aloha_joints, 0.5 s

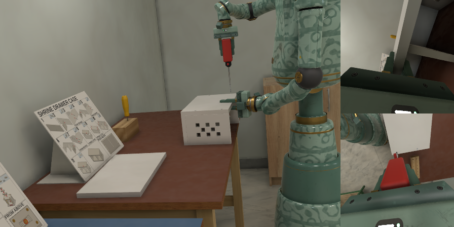R joints 69 61 -71 131 121 -119 22, 329 -248 1148, 0 0 -100, 100 -7 0, 42. L joints 2 5 -62 72 -97 -53 46, 363 -52 939, 94 -34 0, 0 0 -100, 17. Torso joints 507. Base. Camera 298 1729 1297, 17 -96 -21, -98 -15 -11
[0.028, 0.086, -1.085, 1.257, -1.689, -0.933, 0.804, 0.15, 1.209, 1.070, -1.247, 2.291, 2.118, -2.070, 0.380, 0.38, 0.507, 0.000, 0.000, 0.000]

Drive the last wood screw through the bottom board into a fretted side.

[0.024, 0.087, -1.078, 1.266, -1.673, -0.913, 0.777, 0.00, 1.185, 1.070, -1.250, 2.296, 2.086, -2.054, 0.374, 0.29, 0.507, 0.000, 0.000, 0.000]
